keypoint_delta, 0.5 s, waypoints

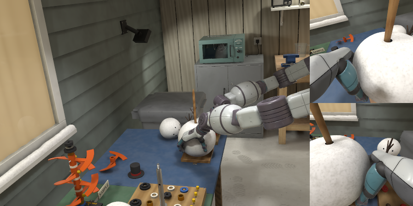R 194 859 1816, -17 87 -46, -90 5 43, 113, tips 9 -10 150, 24 130 151, 5 117 154. L 133 845 1656, 13 94 32, 96 -4 -28, 110, tips 10 8 151, 25 -129 152, 6 -118 154. Base. Camera 914, -3 32 95, 99 10 0

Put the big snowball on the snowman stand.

R501506498477502515524499490t513513504i506486504m500497500 L503503506479501501520499492t511487503i504515503m500502500 B500500500
